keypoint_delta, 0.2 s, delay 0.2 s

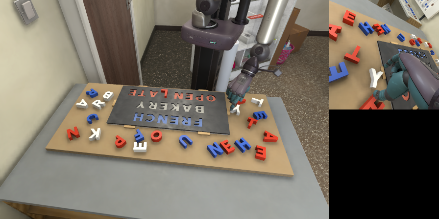R 320 620 643, 0 100 0, -70 0 -71, 45, tips 15 6 124, 15 88 125, 6 44 74, -10 40 66, -22 39 59. Base. Camera 682, -1 71 70, 100 2 0

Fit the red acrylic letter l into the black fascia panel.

R500509501497499495505499503t500504500i500496500m500500500r500500500l501499500
